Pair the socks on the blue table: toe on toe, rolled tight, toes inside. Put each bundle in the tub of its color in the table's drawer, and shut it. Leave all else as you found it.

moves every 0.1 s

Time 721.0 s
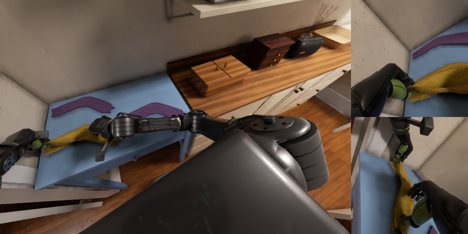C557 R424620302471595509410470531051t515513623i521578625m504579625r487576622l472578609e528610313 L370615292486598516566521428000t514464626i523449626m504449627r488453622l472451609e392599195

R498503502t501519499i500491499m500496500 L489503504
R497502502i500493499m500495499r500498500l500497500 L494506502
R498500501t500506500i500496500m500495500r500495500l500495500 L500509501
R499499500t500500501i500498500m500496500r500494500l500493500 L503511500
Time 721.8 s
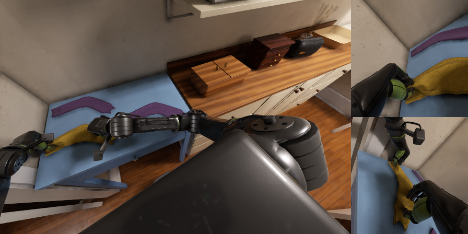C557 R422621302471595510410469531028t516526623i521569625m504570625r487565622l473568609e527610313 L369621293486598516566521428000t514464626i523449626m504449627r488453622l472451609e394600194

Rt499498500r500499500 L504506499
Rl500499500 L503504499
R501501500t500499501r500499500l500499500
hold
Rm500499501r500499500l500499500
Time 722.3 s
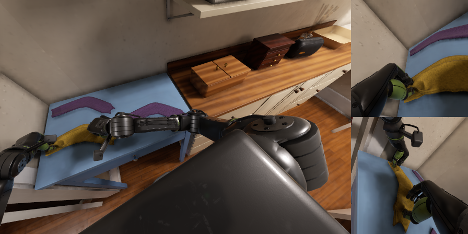C557 R422621302471595510410469531029t515525624i521568625m504569625r487564622l472566609e527610313 L370622293486598516566521428000t514464626i523449626m504449627r488453622l472451609e394601193

Rr500498500l500498500
Ri500499500m500498500
R502501501t500501500
Rr500499500l500499500
Ri500499500m500499500
R501501500
Ri500499500r500499500l500499500
Rt500501500m500499500
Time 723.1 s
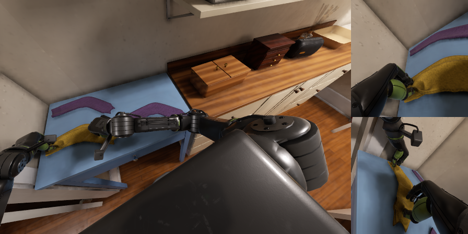C557 R422621303471595510410469531026t515526624i521566625m504567625r488561622l472563609e527610313 L370622293486598516566521428000t514464626i523449626m504449627r488453622l472451609e394601193

Ri500499500 Lt502480493i497509497m500505497r500498500l499498501
L501500500t501495497i499496500m499494499r500492500l498491502
Rm500499500r500499500l500499500 L501499500t501511499i499484501m499478501r499474502l499480501
Ri500499500 L501498500t501518499i499480500m500479499r500475500l500479500
Rt500501500 L500498500t501520500i499481499m501484499r500482499
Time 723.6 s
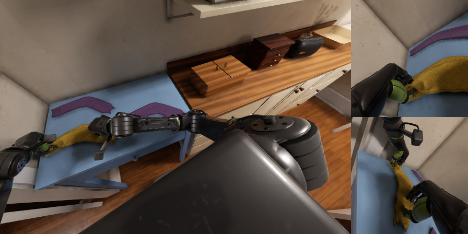C557 R422621303471595510410470531025t515526624i521565625m504566625r488560622l472562609e527610313 L370622293486598516566521428023t515471624i522435627m503432627r487431623l471433610e394600193

L501498500t500510500i499490498l501491499
Rm500499500r500499500 L501498500i500496499l501495499
Rt499496500i500506500m500505500r500510500l500510500 L501498500
R501491500t499487500i500513500m500511500r500517500l500515501 L501489499t500499500
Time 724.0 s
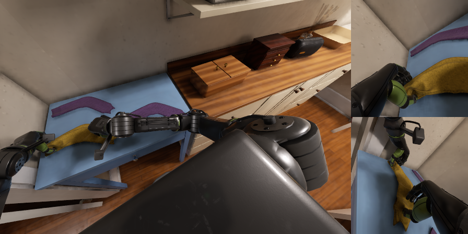C557 R422621303471595510410470531025t515526624i521566625m504566625r487562622l472564609e527610313 L370621293486598516566521428041t515481624i521425625m504426626r487425622l472424609e394600194

R501472500i500513500m500511500 L501471499
R500469499t500492500m500509500r500511499l501511499 L501469500
R500484499 L501484500
Ri500501500r500503500
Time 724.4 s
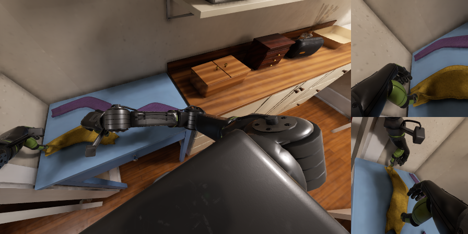C557 R422611303471595510410470531049t515515624i521579625m504578625r487579621l473580609e523606315 L370611292486598516566521428040t515481624i521425625m504426626r487425622l472424609e391597196

hold
hold
R493501516499501497500t500496500i500504500m500504500r500504500l500504500 L493501518498501499500t500512500i500489500m500488500r500489500l500488500
R485501533498501494500 L485500535497501497500t500515500i500486500m500486500r500486500l501487500
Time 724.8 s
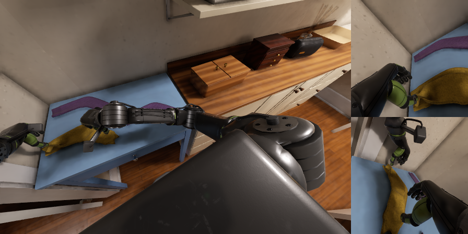C557 R420611308474596509409473532054t515513625i521581625m504581625r487582622l473584609e522605317 L367611298487598514566519427052t515486625i521419626m504419626r487419622l472416609e390597200

R481500540497501494500 L483500543496501496500
R482500539497502494500 L483500542496502497500l501498500
R483500538498502494500i500501500 L484499541496502497500l500499500
R483500537498501494500 L483499540496501497500l499498500
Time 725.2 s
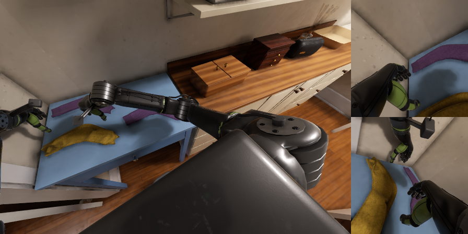C557 R412611325485599506408484535058t515510625i521583625m504583625r487584622l473586609e514596320 L360611316494600507565510425069t515496624i521411625m504412626r487411622l473410609e390595221

R483500537498501494500 L483500541497501497500
R483500537498502494500 L483500541497502497500
R483500536498502494500e476468504 L484499539497502498500
R484500534498501494500e476462504 L485499537497501498500
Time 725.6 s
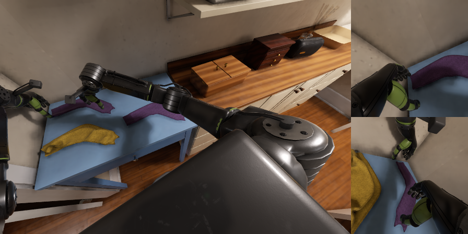C557 R404611341495600502407495537058t515510625i521583625m504583625r487584622l473586609e504584322 L352610333499600502563502423069t515496624i521411625m504412626r487411622l473411609e392585242

R491500522e485474503 L491500524498500499500
R497500508e495491501 L498500508
R501500500
hold
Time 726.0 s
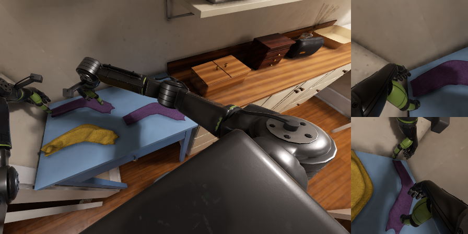C557 R402611345497600501407497537058t515510625i521583625m504583625r487584622l473586609e500577323 L350610337500600501563501423069t515496624i521411625m504412626r487411622l473411609e394579250

hold
hold
R500514501500501500500e500500500 L500514504500501500500
R500527503500502500500e501500501 L499527507500502500500
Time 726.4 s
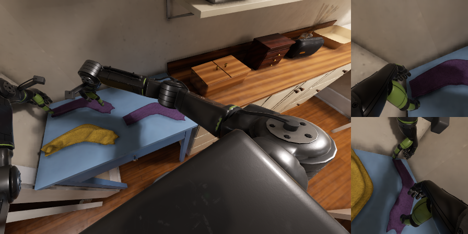C557 R402613345497600501408497538058t515510625i521583625m504583625r487584622l473586609e500577323 L350613338500600501563501422069t515496624i521411625m504412626r487411622l473411609e395580250

R500528504500502500500e501499501 L500529507500502500500
R500521503e500498501 L501523505
R501514501500501500500e500497501 L501516502500501500500
R502508500e500498501 L501511500
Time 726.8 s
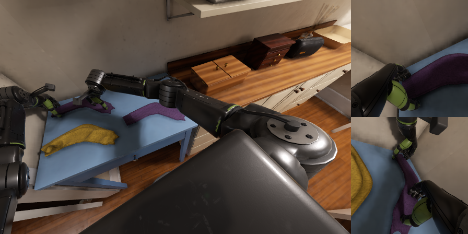C557 R402623346497600501408497540058t515510624i521583625m504583625r487584622l473586609e501576323 L350623340500600500561500421069t515496624i521411625m504412626r487411622l473411609e398581253

R501503500
L501503499m500499500
L501503499500500500500
Rt501500500
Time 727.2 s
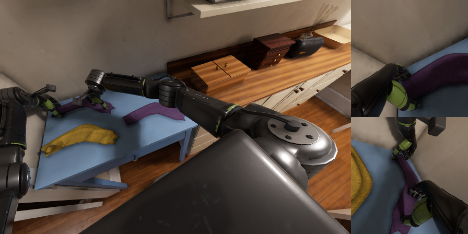C557 R401623346498600501409497540058t515510624i521583625m504583625r487584622l473586609e500576323 L349624341499600501561501421069t515496624i521411625m504412625r487411622l473411609e398581253

hold
Rt501505500i500495500m500495500r500495500l500493500 Lt500494500i500505500m500505500r500505500l500504500
R500503500t500505500 Ll500504500
R499503501i500495500m500495500r500495500l500494500 Li500505500r500505500l500502500
R498502501t500505500i500495500m500495500r500495500l500494500 Lt500495500i500505500m500505500r500505500l499498499
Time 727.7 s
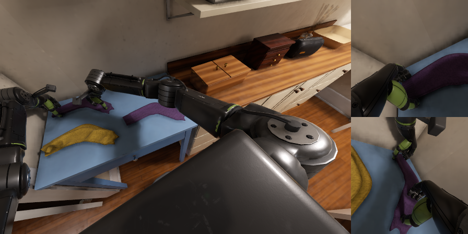C557 R401623347498600501409498540052t515512624i521579625m504578625r487579622l473579609e499576323 L349624341500600501561501421061t515492624i521416625m504415625r487416622l473417611e397581253

R498502501t500505500i500495500m500495500r500495500l500494500 Lt500495500i500505500m500505500r500505500l499497498
R498502501t500505500i500495500m500495500r500495500l500494500 Lt500495500i500505500r500505500l499497498
R498502500t500505500i500495500m500495500r500495500l500494500 L501502499t500495500i500505500m500505500r500505500l499492498
R498502500t500505500i500495500m500495500r500495500l500495500 Lt500495500i500505500m500505500r500505500
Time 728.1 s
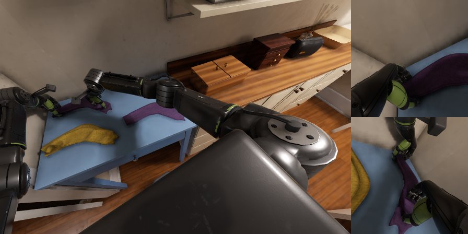C557 R400623347498600501409497540043t514515624i521573626m504573625r487574622l473572609e498575322 L349624341500600501561501421054t515489624i521421625m504419625r487421622l473418611e398581253

R498502501t501505500i500494500m500495500r500495500l500495500 Lt500495500i500505500m500505500r500505500
R497502501t501505500i500494500m500495500r500495500l500495500 Lt500495500i500505500m500504500r500505500
R498502500t500505500i500494500m500495500r500495500l500496500 Lt500496500i500505500m500504500r500505500
R498502500t500506500i500494500m500495500r500495500l500495500 Lt500496500i500505500m500504500r500505500
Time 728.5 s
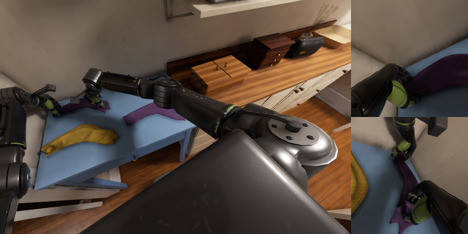C557 R398623348498600501409497540031t515520624i521565626m504566625r487567622l472565609e496574321 L349624341500600501561501421042t515483624i521426625m504426625r487428622l472410609e398581253

R498502501t500506500i500494500m500495500r500495500l500496500 Lt500496500i500505500m500504500r500505500
R498502501t500506500i500494500m500495500r500495500l500496500 Lt500496500i500505500m500504500r500505500
R498502500t500506500i500494500m500495500r500495500l500496500 Lt500496500i500506500m500504500r500505500
R498502500t500506500i500494500m500495500r500495500l500496500 Lt500496500i500506500m500504500r500505500
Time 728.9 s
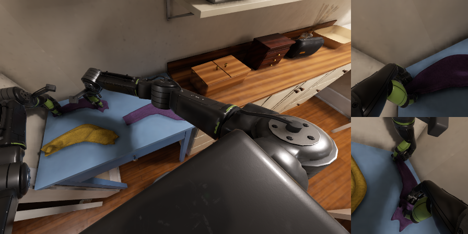C557 R397623348498600501409497540018t514526625i521558626m504560625r487560622l472560609e494573319 L349624341500600501561501421034t515479624i521430626m504431625r487434622l472410609e398581253

R498502501t501507500i500493500m500495500r500494500l500496500 Lt500496500i500507499m500504500r500505500
R498502501t500507500i500493499m500495500r500494500l500496500 L501502498t500496500i500507499m500504500r500505500
R498502500t500507500i500493499m500495500r500494500l500496500 Lt500496500i500506500m500504500r500505500
R498502500t500507500i500494499m500495500r500494500l500495500 Lt500496500i500504500m500504500r500506500
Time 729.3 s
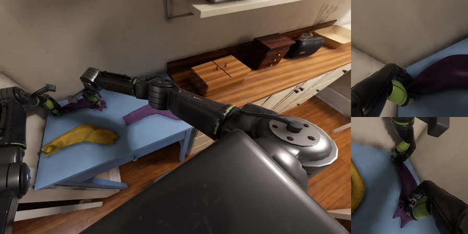C557 R396623349497600501409497540005t515533625i521551626m504553625r487553622l472555609e492572318 L350624341500600501561501421024t515475625i521438625m504436625r487440622l472410609e398581253

R498502501t500507500m500495500r500494500l500495500 L500502499t500495500i500504500m500504500r500506500
Rt500505499m500495500l501496500 Lt500495500i500506500m500504500r500506500
Rt501512497i499495498m500497499 Lt499494500m500504500r500506500
Rt502519494i499491497m500496498 Lt499494499i500505500m500504500r500506500
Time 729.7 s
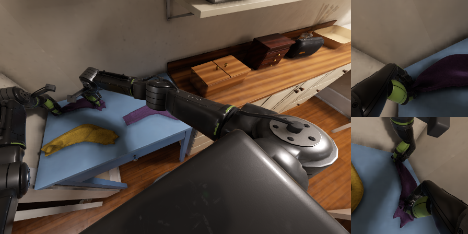C557 R395623349497600501409497540000t515534626i521549625m504549626r487548622l473550609e491571317 L349624341500600501561501421015t516472625i521443626m504441625r487448622l472410609e398581253

Rt502525492i498488495m501495497l500499500 Lt499493499i500506499m500505500r500505500
Lt500493499i500506499m500505500
Lt500495500i500505500m500505500
Lt500495500i500504500m500505500
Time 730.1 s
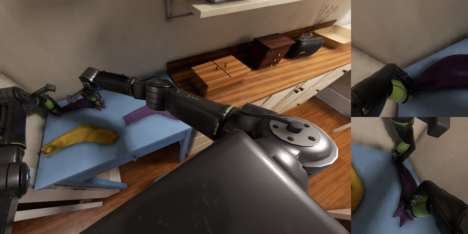C557 R395623349497600501409497540000t514536626i519550626m504549626r487547622l472549609e491571317 L349624341500600501561501421005t515468625i522448626m504447625r487453622l472410609e398581253

Lt500494500i499505499m500505500
R501499499 L501499498t500493500m500505500
R502484496500500501500e508493511 L502483495t500495499i499503499m500501499
R504467492e514482520 L504466491t501487496i499507497m500503498
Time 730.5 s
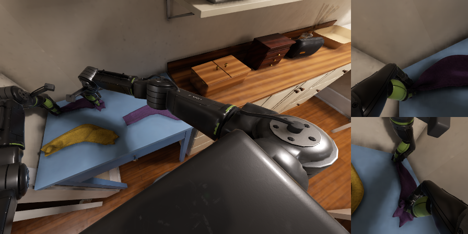C557 R395620349497600501409497540000t514536626i519550626m505549626r487547622l472549609e493570318 L350621339500600500561500421002t515467626i521449626m504450626r487453622l472410609e397581252

R507459486e515475521 L507457487t502480493i499511496m500506497
R508463484e512474517 L508462485t502477492i499513495m500508497
R505479490e508481509 L505478490499500500500
R502494497e501493502
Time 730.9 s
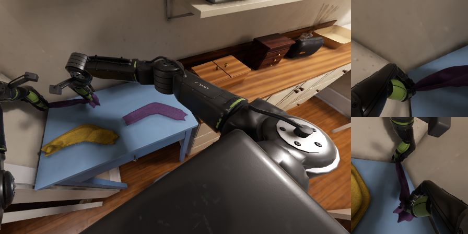C557 R397606344497600502409496540000t514536626i519550626m505549626r487547622l472549609e498560326 L352606335499600500561501421000t515466625i522450626m503451626r487453622l472410609e393580247

hold
Lm502506497
hold
hold
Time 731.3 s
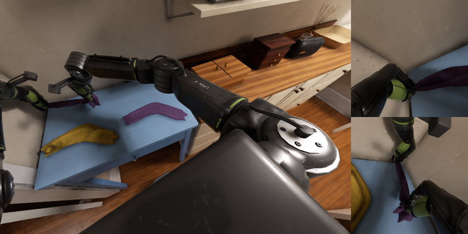C557 R398606343497600501409497540000t514536626i519550626m505549626r487547622l472549609e498560326 L352606335500600500561500421000t515466625i522450625m504451626r487453622l472410609e393580247

R501500499 L501499499
R501500499
hold
L502500499
hold
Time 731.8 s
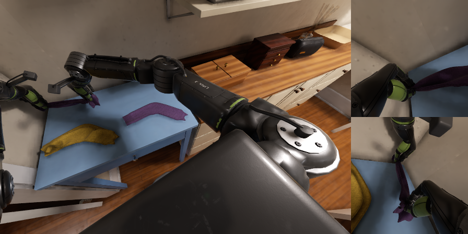C557 R397606343497600501409497540000t514536626i519550626m505549626r487547622l472549609e498560326 L352605334500600500561500421000t515466625i522450625m504451626r487453622l472410609e393580247

hold
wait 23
R522500497501500501500 L522500498501500501500
R543499495 L543500496502499501500
R555500496500499501500 L554500495502499502500
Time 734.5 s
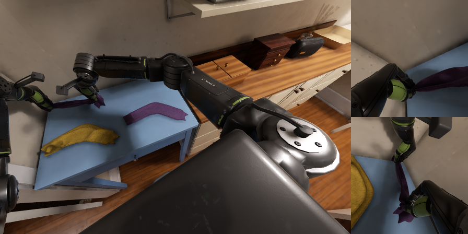C557 R404606343496600502409496540000t514536626i519550626m505549626r487547622l472549609e508561333 L359606334499600501561501421000t515466625i522450625m504451626r487453622l472410609e394585245

R557500495500499501500 L557500495502500502500
R557501494500500501500e558502520 L557501495502500501500
R557501494500500501500 L557501495502500501500
R558501494500499501500 L558501495502500502500
